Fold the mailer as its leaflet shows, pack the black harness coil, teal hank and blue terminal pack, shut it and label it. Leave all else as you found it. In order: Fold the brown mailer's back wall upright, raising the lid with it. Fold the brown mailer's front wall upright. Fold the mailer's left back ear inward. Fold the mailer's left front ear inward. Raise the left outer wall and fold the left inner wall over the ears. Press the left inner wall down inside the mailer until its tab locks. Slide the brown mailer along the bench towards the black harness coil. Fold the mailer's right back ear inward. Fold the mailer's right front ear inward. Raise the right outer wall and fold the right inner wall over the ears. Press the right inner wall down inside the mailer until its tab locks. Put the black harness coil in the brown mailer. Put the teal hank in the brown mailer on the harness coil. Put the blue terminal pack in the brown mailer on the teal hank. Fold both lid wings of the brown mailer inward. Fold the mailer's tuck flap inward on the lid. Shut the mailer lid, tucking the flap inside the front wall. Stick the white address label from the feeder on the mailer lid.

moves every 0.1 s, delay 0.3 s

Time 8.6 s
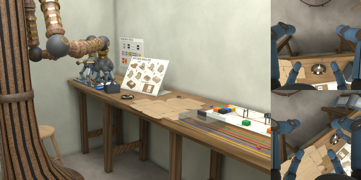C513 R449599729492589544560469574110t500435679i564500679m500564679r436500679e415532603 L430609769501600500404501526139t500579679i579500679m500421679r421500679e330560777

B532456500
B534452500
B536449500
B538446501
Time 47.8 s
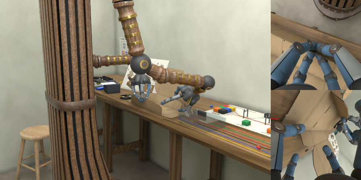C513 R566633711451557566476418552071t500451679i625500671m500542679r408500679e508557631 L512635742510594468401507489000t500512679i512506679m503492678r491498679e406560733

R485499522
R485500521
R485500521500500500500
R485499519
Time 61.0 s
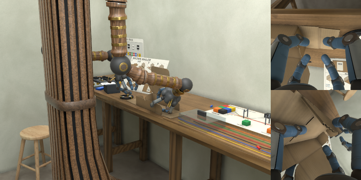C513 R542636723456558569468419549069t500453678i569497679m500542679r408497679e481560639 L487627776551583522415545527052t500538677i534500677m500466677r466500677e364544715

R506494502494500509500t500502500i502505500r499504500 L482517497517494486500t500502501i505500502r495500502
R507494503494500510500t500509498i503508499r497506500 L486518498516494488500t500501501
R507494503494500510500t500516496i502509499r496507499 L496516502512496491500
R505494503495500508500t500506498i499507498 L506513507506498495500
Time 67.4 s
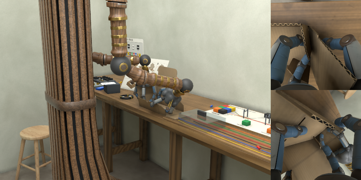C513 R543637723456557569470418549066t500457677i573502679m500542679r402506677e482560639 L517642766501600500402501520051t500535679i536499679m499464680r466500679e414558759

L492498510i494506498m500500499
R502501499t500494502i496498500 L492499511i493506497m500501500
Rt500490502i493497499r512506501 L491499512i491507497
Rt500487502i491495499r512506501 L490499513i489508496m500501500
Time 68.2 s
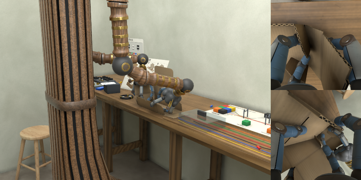C513 R543636724455557569469418548067t500455677i574498679m500542679r406514678e484560639 L513641772501600499402501520051t500535679i540497681m500464679r465500678e410557763

Li483511493m499502499
Li483512493
Li482512493m499502500
Li482512493
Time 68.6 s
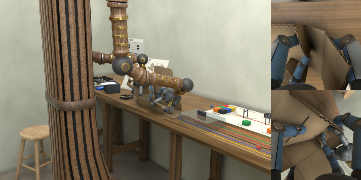C513 R543636724455557569470418548068t500454677i573497679m500542679r406515678e484560639 L513642772501600499402501520051t500535679i540497680m500465679r465500679e410557763

Li481512492
Li481512492
L496499505i481513491r501500499
R503501497 Li480513491
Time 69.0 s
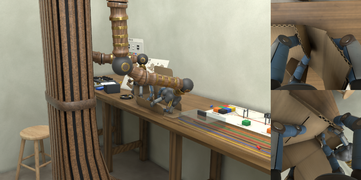C513 R543636724455557569470418548068t500454677i573497679m500542679r406515678e484560639 L513642771501600499402501520050t500535679i538498680m500465679r465500679e410557763

R504500497 Li480513491
R505500497
R506500496 Li480513491
R507500495499499500500 Li480513491
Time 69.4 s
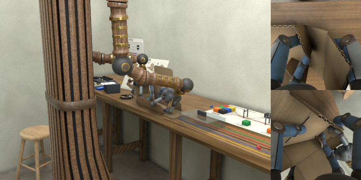C513 R543636724455557569470418548069t500453677i573497679m500542679r407516678e484560639 L513641771501600499402501520049t500535679i537499679m500466679r466500678e410557763

R508500495 Li480513491
R508501495499499500500 Li480513491m501500500
R508501495499499501500
R509501494499499501500t500499502i495504499r510501501 Lm500499500
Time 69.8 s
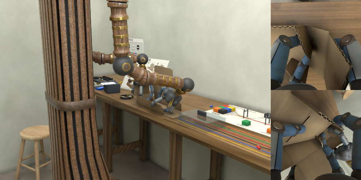C513 R544636724454557568470418549071t500451677i574497680m500542679r408518678e485560638 L513641771501600498402501520049t500535679i535499679m500466679r466500678e410557763

R510501494499499501500i492507499r511503501 Lr500499501
R508501495499500501500t500499503i489509499r511504500 Li481513491
R504500497t500496503i486507499 Lt500500499i486511492
Rt500490503i486503500r511501501 Li488510494
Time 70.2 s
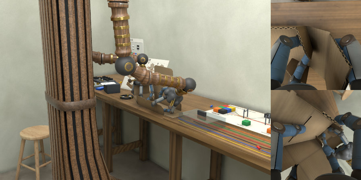C513 R546636723453557567471418549068t500454678i577501679m500542679r410522677e489560637 L513641772500600499402501520050t500535679i530502677m500466679r466500679e410557763

Rt500484503i486499500 Li490509495r500501500
Li492508496
R502500498 Li493508496
R502502500t500495500i492498499 Li494508496r499500499
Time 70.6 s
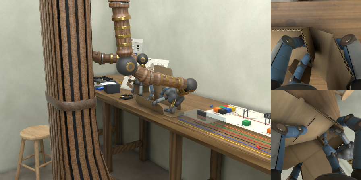C513 R546636723453557567471418550067t500456679i577503680m500542679r410524677e489560637 L513641772501600499402501520050t500535678i528503676m500465679r466499679e410557763

R502504501t500492500i490496500 Li495507497
R502505502t500488500i486495500 Lt500499501i496507498
R501505502t500483501i486493500 L499499502t500500501i496506498
R501506503t500480503 L501498501i497506498
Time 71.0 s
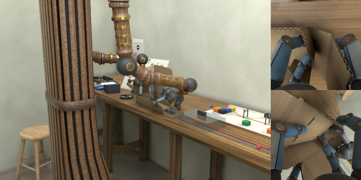C513 R546637723452557567472418550066t500456677i578501680m500542679r411526677e490560637 L513641772501600499402501520050t500535678i529503677m500465679r465500678e410557763

Rt500476505 L502495502498501499500i498505499
L502491503494500496500i499505499
L500488506491500494500i499503499r501500500e487496510
L498485508488500492500i499502500
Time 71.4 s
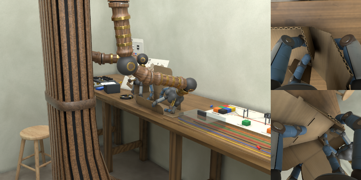C513 R546637724453558566472419551067t500455676i578497680m500542679r411526677e490560637 L514640772502600497402503520050t500535679i531504677m500465679r465500678e410557763

L496483509486500490500i499501500
L495483510485500490500i498501499r500500501
L494482510485500490500i497501498
L493481511486501490500
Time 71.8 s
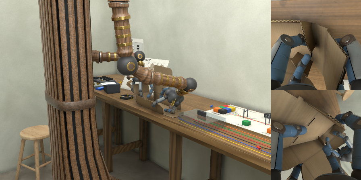C513 R546637724453558566472419551067t500455676i578497680m500542679r412526677e490560637 L514635774513597481403517518050t500535679i534503679m500465679r465500679e404555766

L491481512488501492500t500499499i493504497r502499499
L490481512491501494500t500498499
Rt500494504i494504499 L491481511494500496500t500499499i498500499e491496506
Rt500491505i495507499 L492482509496500497500i502497501
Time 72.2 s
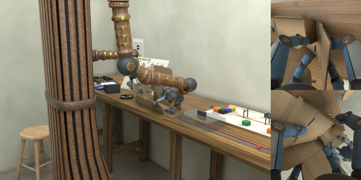C513 R546637724453558566472419551067t500455676i574496680m500542679r412526677e490560637 L511626779526588461407534513050t500535679i533503678m500465679r465500679e397553768

Rt500489506i495509499 L492483509497500498500i503497501
Rt500483506i493508499 L492483510498500499500
Rt500476506i491506499 L491483510498501499500
Rt500475505i490502499 L491484509498501499500
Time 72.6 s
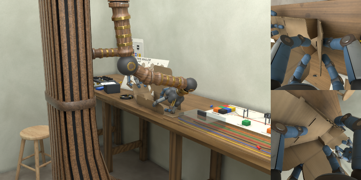C513 R547637724453559566471419551063t500459677i574502680m500542679r413527677e491560637 L508619784530585456408538511050t500534678i534500678m500465679r465500679e393552770

L491484510498500499500
L491483509498500498500
L494488506498500499500
hold
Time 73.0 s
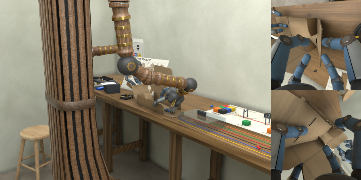C513 R547637724453559566471419551064t500458677i571503679m500542679r413526677e491560637 L504611788531583453409540510050t500535678i534500678m500465679r465500679e391551771

L501500499
hold
Rt500491502i498496500r495500500
Rt500486502i497494499r496500501
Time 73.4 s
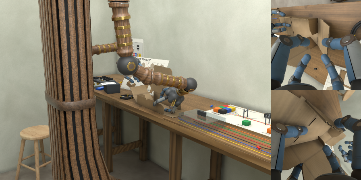C513 R547637724453559566471419551064t500458677i571503679m500542679r413526677e491560637 L503609789531582452409540509050t500535678i534500678m500465679r465500679e390550772

Rt500482502i495491499r496500501
Rt500480503i493491499r496500501
Rt500477505i490494499r496500501 L500499499
Rt500475505i488499499r496500500
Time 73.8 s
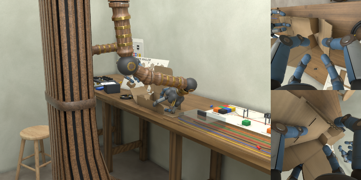C513 R547637724453559566471419551065t500457676i572497679m500542679r407526678e491560637 L503609789531582452409540509050t500535678i534500678m500465679r465500679e390550772

Rt500475505i487505499r494500499
hold
hold
hold
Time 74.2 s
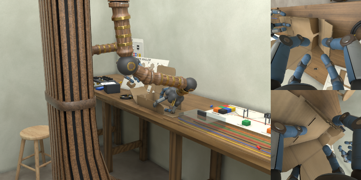C513 R546637724453559566471419551066t500457676i570496679m500542679r401526678e491560637 L503609789531582452409540509050t500535678i534500678m500465679r465500679e390550772

hold
Rt500490504i502505500r499490500
Rt500486506i502508501r495490499
Rt500484506i503509500r495490498
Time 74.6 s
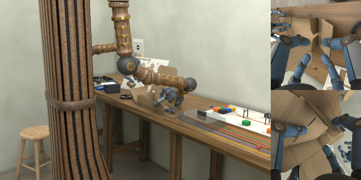C513 R546637724453559566470419551066t500457676i569497679m500542679r398526677e490560637 L503609789531582452409540509050t500535678i534500678m500465679r465500679e390550772

Rt500478505i498509500r497490498
Rt500474505i493505499r501491500
Ri489500499r508491502
hold
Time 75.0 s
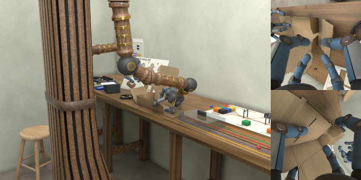C513 R547637724453559566470419551063t500459677i575504679m500542679r393513676e491560637 L503609789531582452409540509050t500535678i534500678m500465679r465500679e390550772

hold
hold
hold
Rt500491503i496494500r509494503
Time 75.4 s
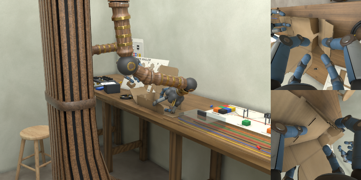C513 R547637724453558566470419551065t500457677i572504679m500542679r398505677e491560637 L503609789531582452409540509050t500535678i534500678m500465679r465500679e390550772

Rt500486503i494491500r512491503
Rt500481504i492491500r513491503
Rt500477504i489492499r514492502
Rt500475505i488496499
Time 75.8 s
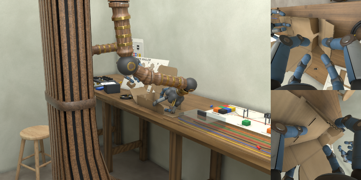C513 R547637724453558566471419551064t500458677i572500679m500542679r403500679e491560637 L503609789531582452409540509050t500535678i534500678m500465679r465500679e390550772

Rt500474505i487499499r510499501
hold
hold
hold
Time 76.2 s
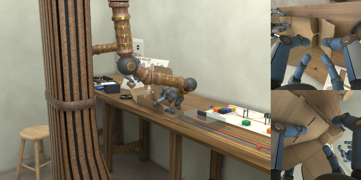C513 R547637724453558566471419551066t500456676i570496679m500542679r409496680e491560637 L503609789531582452409541509050t500535678i534500678m500465679r465500679e390550772

Rt500490504i501507500r494500500
Rt500486505i502509499
Rt500481506i502509499r493499500
Rt500475505i498508498r493499499
Rt500474505i493503499r496499499
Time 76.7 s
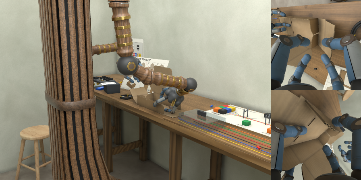C513 R547637724453558566471419551064t500458676i571499679m500542679r406496680e491560637 L503609789531582452409540509050t500535678i534500678m500465679r465500679e390550772

Ri488498499r500499499
hold
hold
hold
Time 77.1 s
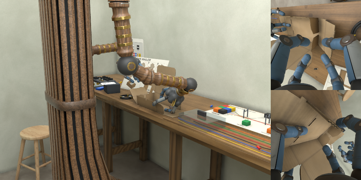C513 R547637724453558566470419551065t500457677i573504678m500542679r399495679e491560637 L503609789531582452409540509050t500535678i534500678m500465679r465500679e390550772

hold
L491505499506498496500e475493499
L482510499511496492500e455488491
L476511498512495491500e453487482
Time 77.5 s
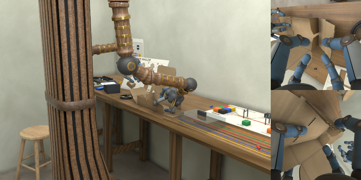C513 R547637724453558566471419551065t500457677i571504678m500542679r400495678e491560637 L503609789531582452409540509050t500535678i534500678m500465679r465500679e390550772

L477512497512495491500e455486478
L475515497514495489500
L473517497516494488500
L474516496518493488500
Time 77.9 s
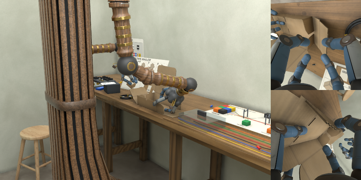C513 R547637724453558566471419551066t500457677i571503678m500542679r400495678e491560637 L496614790543584467413549511050t500535678i534500678m500465679r465500679e370544766

L478515495520491487500
L483514493521490488500
L489511492521490489500
L495509493520490490500e498498445
